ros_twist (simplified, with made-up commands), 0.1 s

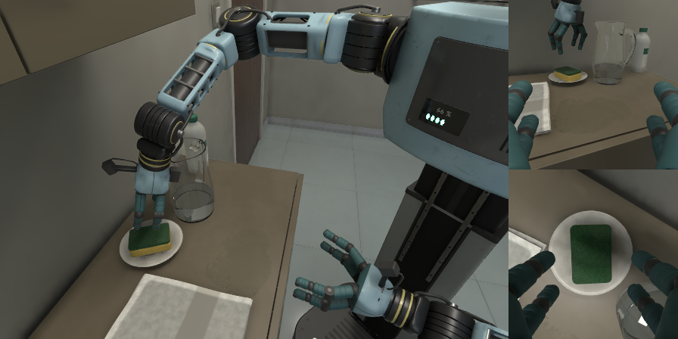R 525 -397 131, 25 -17 -95, -36 -93 7, 68, tips 19 -42 131, 19 42 131, -19 42 131, -19 -42 131. L 312 -82 117, 35 -94 1, -94 -35 1, 110, tips 19 63 131, 19 -63 131, -19 -63 131, -19 63 131. Camera 606 106 582, -48 -64 -60, -80 59 1

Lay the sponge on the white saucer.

finished: true
